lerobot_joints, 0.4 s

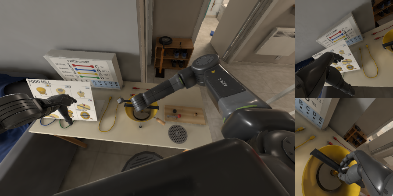R joints 79 22 -116 105 36 -81 121, 432 -83 861, -1 -1 -100, 94 -35 0, 21, tips 14 28 125, 23 64 126, 7 63 125, -9 42 56, -22 42 51. L joints 77 72 -85 136 47 -72 70, 385 254 1028, 0 0 -100, -100 0 0, 96, tips 15 12 123, 21 -106 124, 4 -106 125, -13 -107 122, -28 -104 102. Torso joints 384. Base. Head -16 54. Camera 62 -18 1467, 56 -16 -81, -27 -96 0
{"right_j1.pos": 78.6, "right_j2.pos": 21.9, "right_j3.pos": -116.4, "right_j4.pos": 105.1, "right_j5.pos": 35.6, "right_j6.pos": -81.4, "right_j7.pos": 121.4, "right_grip.pos": 21, "right_thumb_x.pos": 14.3, "right_thumb_y.pos": 28.0, "right_thumb_z.pos": 124.7, "right_index_x.pos": 23.4, "right_index_y.pos": 63.8, "right_index_z.pos": 125.5, "right_middle_x.pos": 6.6, "right_middle_y.pos": 63.4, "right_middle_z.pos": 124.5, "right_ring_x.pos": -9.3, "right_ring_y.pos": 41.8, "right_ring_z.pos": 56.2, "right_little_x.pos": -21.7, "right_little_y.pos": 41.8, "right_little_z.pos": 50.8, "left_j1.pos": 77.1, "left_j2.pos": 72.3, "left_j3.pos": -85.5, "left_j4.pos": 135.5, "left_j5.pos": 47.3, "left_j6.pos": -72.1, "left_j7.pos": 69.8, "left_grip.pos": 100, "left_thumb_x.pos": 15.0, "left_thumb_y.pos": 12.0, "left_thumb_z.pos": 123.1, "left_index_x.pos": 21.1, "left_index_y.pos": -105.7, "left_index_z.pos": 124.2, "left_middle_x.pos": 4.0, "left_middle_y.pos": -106.2, "left_middle_z.pos": 125.3, "left_ring_x.pos": -12.5, "left_ring_y.pos": -106.9, "left_ring_z.pos": 121.5, "left_little_x.pos": -28.1, "left_little_y.pos": -104.4, "left_little_z.pos": 102.2, "t1.pos": 384.5, "forward.pos": 0.0, "left.pos": 0.0, "turn_left.pos": 0.0, "pan.pos": -15.7, "tilt.pos": 54.3}

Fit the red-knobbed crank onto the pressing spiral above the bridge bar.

{"right_j1.pos": 84.7, "right_j2.pos": 25.8, "right_j3.pos": -115.7, "right_j4.pos": 112.4, "right_j5.pos": 39.0, "right_j6.pos": -82.1, "right_j7.pos": 119.0, "right_grip.pos": 41, "right_thumb_x.pos": 15.2, "right_thumb_y.pos": 17.6, "right_thumb_z.pos": 124.7, "right_index_x.pos": 23.5, "right_index_y.pos": 75.9, "right_index_z.pos": 125.6, "right_middle_x.pos": 6.6, "right_middle_y.pos": 76.5, "right_middle_z.pos": 125.5, "right_ring_x.pos": -10.2, "right_ring_y.pos": 41.3, "right_ring_z.pos": 59.2, "right_little_x.pos": -21.7, "right_little_y.pos": 40.3, "right_little_z.pos": 53.8, "left_j1.pos": 77.1, "left_j2.pos": 72.2, "left_j3.pos": -85.4, "left_j4.pos": 135.6, "left_j5.pos": 47.3, "left_j6.pos": -72.2, "left_j7.pos": 69.9, "left_grip.pos": 100, "left_thumb_x.pos": 15.0, "left_thumb_y.pos": 12.0, "left_thumb_z.pos": 123.1, "left_index_x.pos": 21.1, "left_index_y.pos": -105.6, "left_index_z.pos": 124.2, "left_middle_x.pos": 4.0, "left_middle_y.pos": -106.2, "left_middle_z.pos": 125.3, "left_ring_x.pos": -12.5, "left_ring_y.pos": -106.9, "left_ring_z.pos": 121.5, "left_little_x.pos": -28.1, "left_little_y.pos": -104.4, "left_little_z.pos": 102.2, "t1.pos": 384.5, "forward.pos": 0.1, "left.pos": 0.0, "turn_left.pos": 0.0, "pan.pos": -15.6, "tilt.pos": 54.2}
